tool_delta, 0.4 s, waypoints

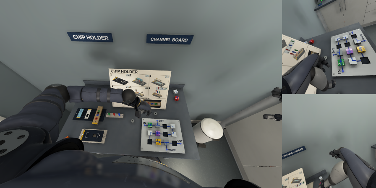R 452 287 166, -59 47 65, 64 -22 74, 96, tips 15 -12 123, 21 106 124, 4 106 125, -13 107 122, -28 104 102. L 17 614 257, -11 97 -21, -93 -18 -33, 28, tips 15 -17 124, 15 -77 126, 6 -44 74, -10 -40 66, -22 -39 60. Base. Head 12 54. Camera 698, 0 81 58, 100 0 0

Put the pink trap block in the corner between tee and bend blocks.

R500500500 L421621509497488468501t500501500i500500500m500500500l500500500 E500499
